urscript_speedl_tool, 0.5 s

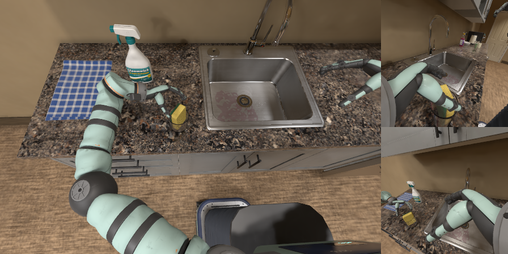R 343 309 258, -78 62 -8, -8 2 100, 81, tips 13 -10 103, 18 89 104, 3 90 105. L -28 515 321, 66 62 -42, -55 3 -84, 75, tips 13 4 105, 18 -83 105, 3 -83 106. Camera 673, 4 90 43, 100 -4 0

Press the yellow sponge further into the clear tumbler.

speedl(in_tool([0.000, -0.001, 0.000, 0.00, 0.00, 0.00]), a=5) # right
rq_move(0) # right
set_thumb([0.000, 0.000, 0.000]) # right
set_index([0.000, 0.000, 0.000]) # right
set_middle([0.000, 0.000, 0.000]) # right
speedl(in_tool([-0.014, 0.071, 0.025, 0.00, 0.00, 0.00]), a=5) # left
rq_move(21) # left
set_thumb([0.000, 0.000, 0.000]) # left
set_index([0.000, 0.000, 0.000]) # left
set_middle([0.000, 0.000, 0.000]) # left
